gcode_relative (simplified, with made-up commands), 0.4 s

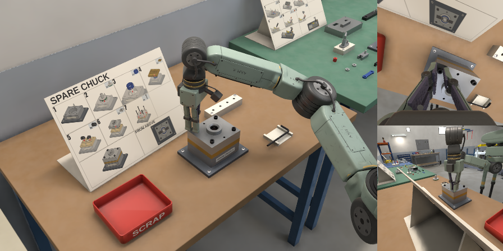R 788 98 122, 0 0 -100, 38 -93 0, 14. Base. Camera 81 730 880, 59 -51 -63, -66 -75 -1

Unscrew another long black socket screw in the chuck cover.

G91 G1 X0.0 Y0.0 Z0.0 A0.0 B0.0 C0.0 S23.8
